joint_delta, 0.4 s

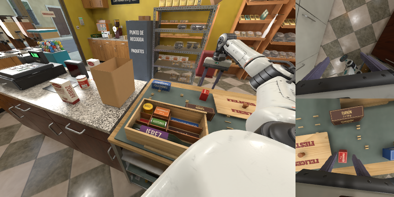R joints 89 85 -69 51 -101 107 -139, 319 -724 137, -1 4 -100, 97 23 0, 62. L joints 117 118 -99 132 -89 109 -104, 217 466 93, 0 0 -100, 87 -50 0, 128. Torso joints 370. Base. Head -40 38. Camera 136 -55 472, 60 -51 -62, -64 -77 0

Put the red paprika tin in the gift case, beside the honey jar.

R587475415408469473382500 L490500505501501494500500 B500500500
